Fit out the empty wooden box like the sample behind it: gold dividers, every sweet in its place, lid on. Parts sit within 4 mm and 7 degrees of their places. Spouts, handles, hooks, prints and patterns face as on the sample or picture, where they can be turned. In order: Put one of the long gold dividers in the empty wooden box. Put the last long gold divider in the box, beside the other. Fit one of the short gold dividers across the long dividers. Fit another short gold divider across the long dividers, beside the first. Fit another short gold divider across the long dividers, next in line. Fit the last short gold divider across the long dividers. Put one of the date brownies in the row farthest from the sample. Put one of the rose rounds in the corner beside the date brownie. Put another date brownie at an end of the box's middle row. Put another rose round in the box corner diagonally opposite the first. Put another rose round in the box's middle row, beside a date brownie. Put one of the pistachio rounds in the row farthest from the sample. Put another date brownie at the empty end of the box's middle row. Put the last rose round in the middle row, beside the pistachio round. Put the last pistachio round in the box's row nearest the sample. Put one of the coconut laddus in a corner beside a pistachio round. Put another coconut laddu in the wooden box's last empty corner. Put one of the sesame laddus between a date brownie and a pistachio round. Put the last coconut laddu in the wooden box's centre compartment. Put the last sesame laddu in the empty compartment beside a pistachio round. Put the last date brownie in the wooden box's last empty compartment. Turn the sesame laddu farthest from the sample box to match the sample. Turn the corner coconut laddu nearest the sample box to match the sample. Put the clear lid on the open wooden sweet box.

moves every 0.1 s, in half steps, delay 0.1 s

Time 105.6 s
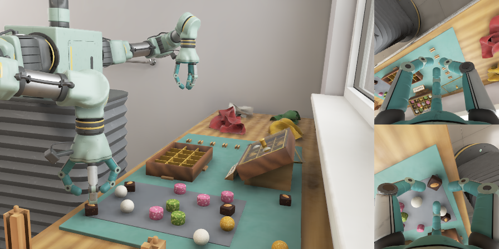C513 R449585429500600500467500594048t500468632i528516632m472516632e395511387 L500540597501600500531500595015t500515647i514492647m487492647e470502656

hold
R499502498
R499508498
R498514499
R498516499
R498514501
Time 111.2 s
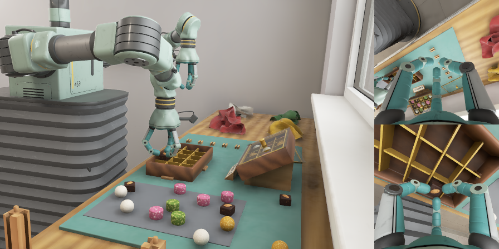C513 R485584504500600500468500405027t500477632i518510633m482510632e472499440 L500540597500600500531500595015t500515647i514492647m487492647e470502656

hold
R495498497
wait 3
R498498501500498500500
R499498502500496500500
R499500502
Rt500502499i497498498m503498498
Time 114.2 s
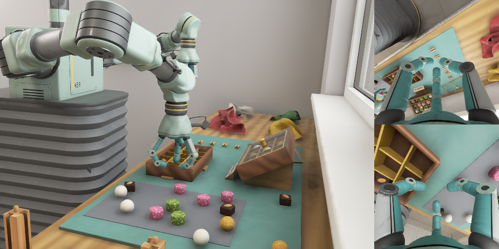C513 R495582470500600501489501401044t500470632i526515633m474515633e455495417 L500540597500600500531500595015t500515647i514492647m487492647e470502656

R514498435500488500500
R509504460
R504512478498496499500
R500514492
R499512498
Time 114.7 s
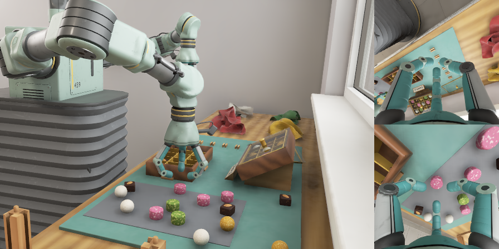C513 R498584459499600500496500400044t500470632i526515633m474515633e452496414 L500540597500600500531500595015t500515647i514492647m487492647e470502656

R498506501
hold
hold
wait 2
R498502501
R498508501
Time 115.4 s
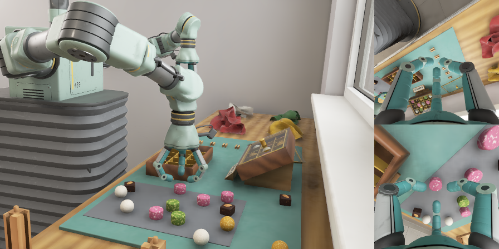C513 R498585459500600500497500400044t500470632i526515633m474515633e453496414 L500540597500600500531500595015t500515647i514492647m487492647e470502656

R498514501502502499500
R498516499
R498516499
R498514499
R498512499
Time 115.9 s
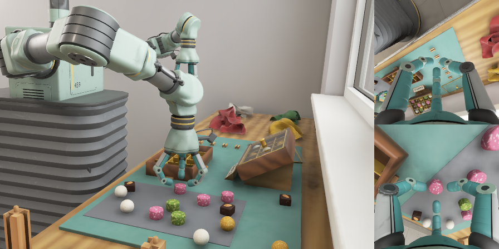C513 R498589459500600501496501400044t500470632i526515633m474515633e453499414 L500540597500600500531500595015t500515647i514492647m487492647e470502656

R498510501
hold
hold
R498498499
Rt500505500i496498500m504498500
Rt500506500i496497500
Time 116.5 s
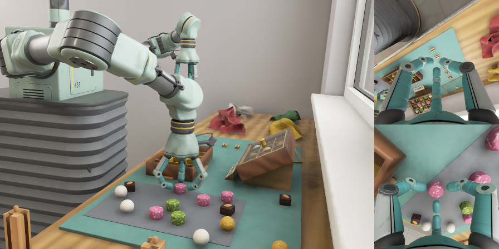C513 R498591460500600500496500400044t500470632i526515633m474515633e454500414 L500540597500600500531500595015t500515647i514492647m487492647e470502656

Ri496497500m504498500
Rt500504500i496497500m504498500
Rt500503500i495498500m504498500
Ri495498500m504498500
Rt500503500i495498500m504497500
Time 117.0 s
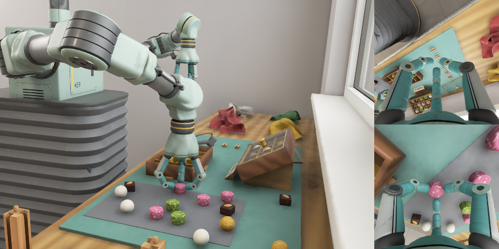C513 R498590460500600501496500400029t500477632i519511633m480512633e454500414 L500540597500600500531500595015t500515647i514492647m487492647e470502656

Rt500503500i496497500m504497500
Rt500503500i496497500m504497500
Rt500500499i498499499m502499499
Rt500502498i496497497m504498497
Ri496497496
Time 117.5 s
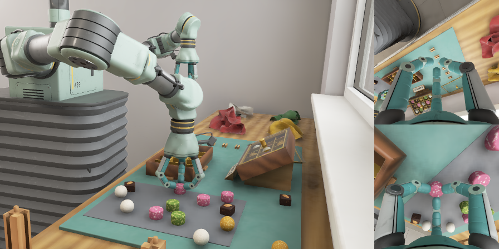C513 R498590460500600501496501400024t500479633i516510633m483510633e453500414 L500540597501600500531500595015t500515647i514492647m487492647e470502656

R498498501
R494488508
R487472520
R477448542i497498498
R467432564
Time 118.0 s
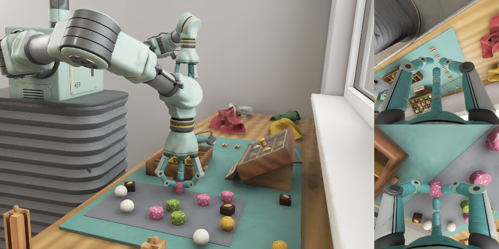C513 R497588462500600501496501400024t500478633i516509632m483510632e454497415 L501540597500600500531500595015t500515647i514492647m487492647e470502656

R457436586500502500500
R448454601
R446474608
R449488603500502500500
R455496586
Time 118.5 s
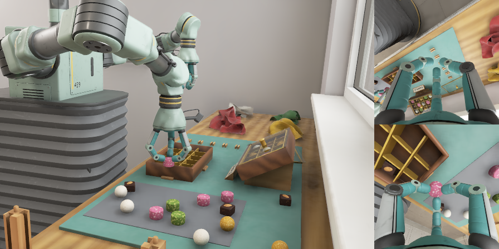C513 R488578479500600500495500400024t500478633i516509632m483510632e458492421 L500540597501600500531500595015t500515647i514492647m487492647e470502656

R464498569501502502500
R474500545
R485504525
R491514511t500503498m503497498e512510511
R495524504e509512508
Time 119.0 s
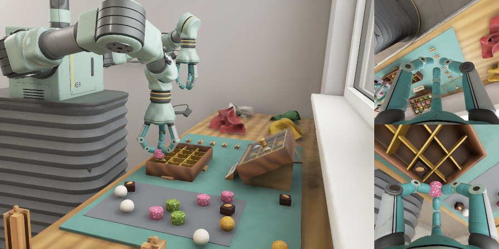C513 R481578494499600500494500400024t500478633i516509632m483510632e465493430 L500540597500600500531500595015t500515647i514492647m487492647e470502656

R498526499e508516506
R498524499
R498516499
R498510499
hold
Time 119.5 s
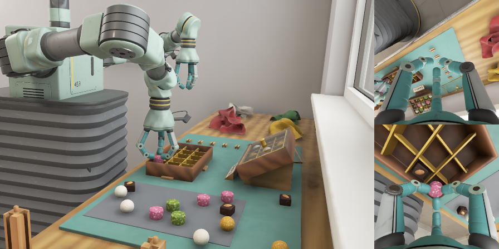C513 R481583494499600500494500400024t500478632i516509632m483510633e466496431 L501540597501600500531500595015t500515647i514492647m487492647e470502656

hold
R498498499
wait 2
R498500499
hold
R498502499
Ri498498499m502497498
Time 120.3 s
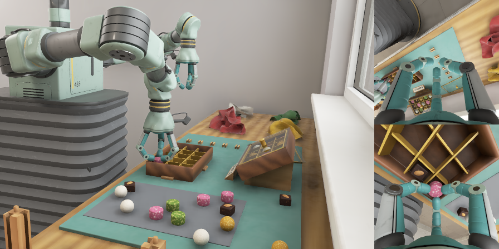C513 R481584494499600500494500400024t500478632i516509632m483510633e466496431 L500540597500600500531500595015t500515647i514492647m487492647e470502656

Rt500501500i499499500m501499500
Rt500499500i501500500m499500500
Rt500497500i502501500m498502500
Rt500496500i503502500m497503500
Rt500496500i506504500m495504500
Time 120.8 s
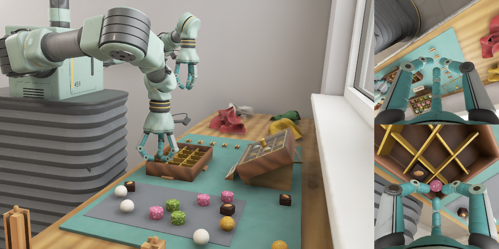C513 R481584494499600500494500400028t500476633i518510633m481511633e466496431 L500540597500600500531500595015t500515647i514492647m487492647e470502656

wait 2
Ri502501500
hold
R498496499t500497500i503502500m497501500
R493488492499504498500t500495500i505503500m495502500
R489478483499510498500m496502500
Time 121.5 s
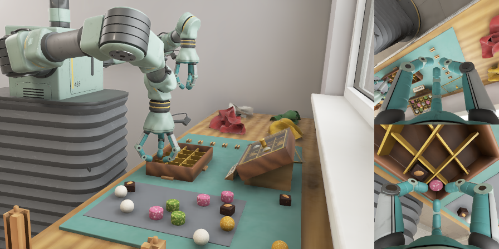C513 R481584494499600500494500400038t500473633i523513633m477514633e466496431 L500540597500600500531500595015t500515647i514492647m487492647e470502656

R479474463500518500500
R471480444500526500500
R460488420500536500500
R451494406500542500500
R447496399500546500500
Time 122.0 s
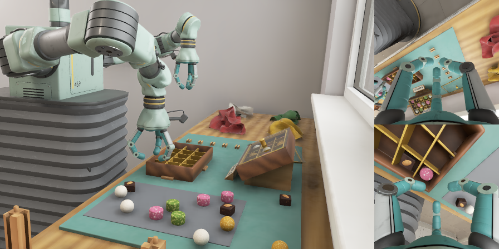C513 R476581483500600500476500403047t500468633i528516633m473515633e456494418 L500540597500600499531500595015t500515647i514492647m487492647e470502656

R448498403500546500500
R454498416500540500500
R463498432500534500500
R473500452498524501500
R484504467498516501500
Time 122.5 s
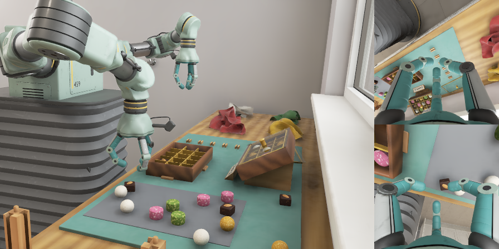C513 R467580464500600501447501415047t500468633i528516633m473515633e439496403 L500540597501600500531500595015t500515647i514492647m487492647e470502656

R491514482
R496522493
R498524499
R498518501
hold
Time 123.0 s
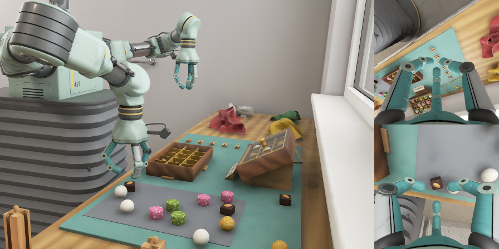C513 R465584461500600500443500418047t500468633i528516633m473515633e438499402 L501540597500600500531500595015t500515647i514492647m487492647e470502656

R498502499
hold
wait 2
R498502501
R498508501
R498514501
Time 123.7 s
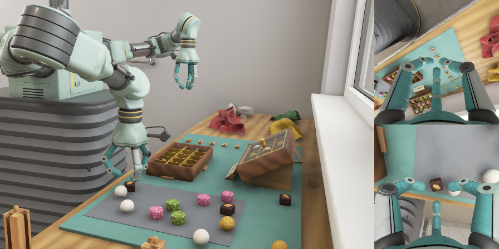C513 R465586461500600500443500418047t500468633i528516633m473515633e438500402 L500540597501600500531500595015t500515647i514492647m487492647e470502656

R498516501e507506502
R498516499e507506504
R498512499
R498510501
R498510501t500504500i496498500m504498500
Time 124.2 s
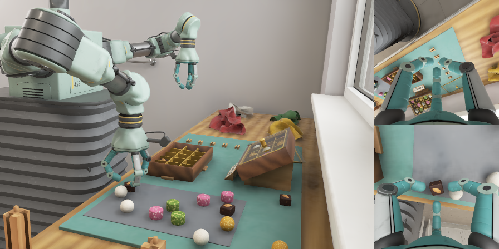C513 R465589461500600500443500418047t500468633i528516633m473515633e439501402 L500540597500600500531500595015t500515647i514492647m487492647e470502656

Ri496497500
Ri496497500m505498500
Rt500506500i496497500m504497500
Rt500506500i496498500m504497500
Ri495498500m504497500
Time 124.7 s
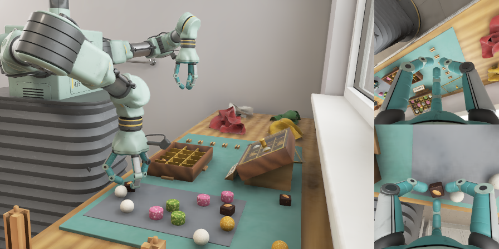C513 R465590461500600500443500418035t500474633i523513633m478513633e440502402 L500540597500600500531500595015t500515647i514492647m487492647e470502656

Rt500503500i495498500m505498500
Rt500503500i496498500m505498500
Rt500498500i496497500m500500499
Rt500500499i498498498m502498498
Rt500502498i496497497m505497497
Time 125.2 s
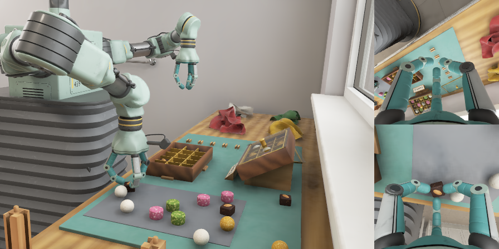C513 R465590461500600500443500418028t500477633i518510633m481511633e440502402 L500540597501600500531500595015t500515647i514492647m487492647e470502656

Rt500502499i498499498m503498499
R498498501
R503488510500494500500
R511474524500488500500
R527450548499478498500i499499499
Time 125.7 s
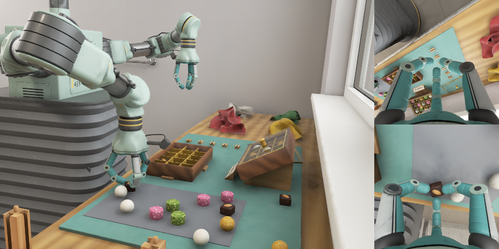C513 R466590462500600500445500417027t500477633i517510632m482510633e441501404 L500540597500600500531500595015t500515647i514492647m487492647e470502656

R542432573499470498500
R556438596502460499500
R564454612500452500500
R569476619500448500500
R569488621500448500500m502497499
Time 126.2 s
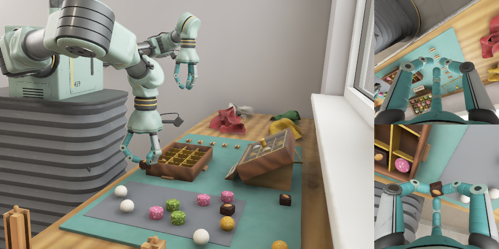C513 R476579480500600500469500405027t500477633i518510632m482510633e458493421 L500540597501600500531500595015t500515647i514492647m487492647e470502656

R569496621502448499500i499498499m502497498
R569498621502448499500
R569498621502446499500t500503498
R569498621502448499500
R568498618502448499500
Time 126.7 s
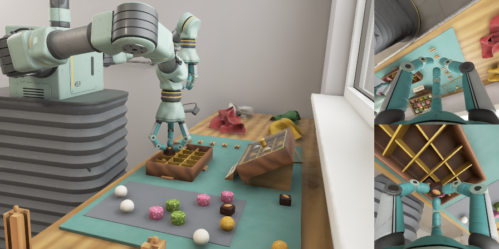C513 R492578507500600500509500400026t500476633i518510632m483510632e474493448 L501540597500600500531500595015t500515647i514492647m487492647e470502656

R564498610501452498500i498498499
R556498596501458498500
R544496577501466498500
R529498550500476500500
R517502528500486500500
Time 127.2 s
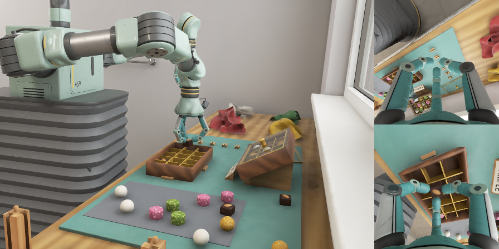C513 R504578530500600500540500409026t500477632i518510632m483510632e479495469 L501540597500600500531500595015t500515647i514492647m487492647e470502656

R506512513
R501522504501498498500
R498526499
R497524497
R497516497
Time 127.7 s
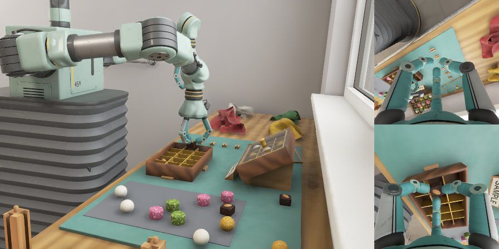C513 R506582532500600500544500410026t500477632i518510632m483510632e480498471 L500540597501600500531500595015t500515647i514492647m487492647e470502656

R498510499
hold
hold
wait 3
R497498497
hold
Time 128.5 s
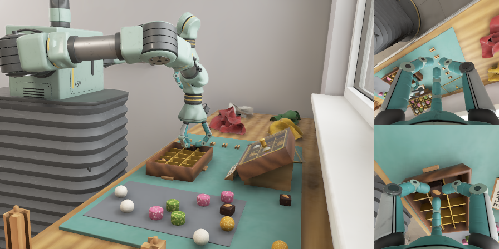C513 R506584532500600500544500410026t500477632i518510632m483510632e480500471 L501540597500600500531500595015t500515647i514492647m487492647e470502656

R497500497
Ri499498499m501498499
Rt500501500i500499500m500499500
R498498499t500499500i501500500m499500500
Rt500498500i502501500m498501500
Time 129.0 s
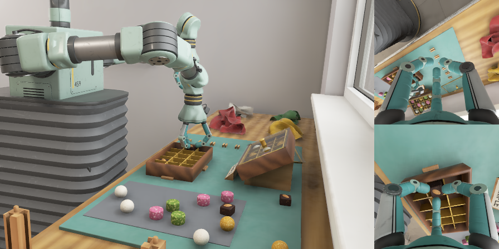C513 R506585532500600500544500410027t500477632i518509632m482509632e480500471 L501540597500600500531500595015t500515647i514492647m487492647e470502656

Rt500496500i503502500m497502500
Ri505504500m495504500
hold
hold
hold
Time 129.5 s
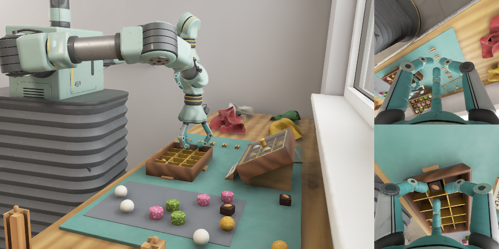C513 R506585532500600500544500410038t500473632i523513632m477513632e480500471 L501540597500600500531500595015t500515647i514492647m487492647e470502656

hold
R497496497t500497500i503502500m497502500
R500486487
R503472474
R510448449
R515434425500498500500
